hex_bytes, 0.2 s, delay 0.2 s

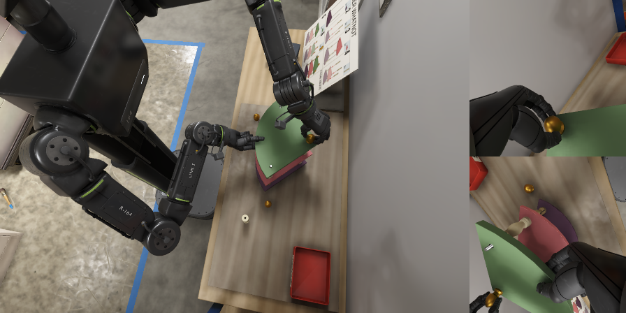R 24 707 306, 99 -2 14, 2 100 1, 7, tips 13 30 104, 19 49 105, 6 49 105, -9 36 47, -18 35 42. L 175 679 297, -1 100 1, -90 -1 43, 19, tips 12 -22 104, 20 -54 105, 6 -53 105, -9 -36 47, -18 -35 42. Base. Camera 941, -8 94 34, 100 8 0

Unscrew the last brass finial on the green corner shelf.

800800800800800800FFF8008008008008008008008008008008008008008008007FD80D7FD80D80948AF108037EC7FA8058067F4800800800800800800800800800800800800
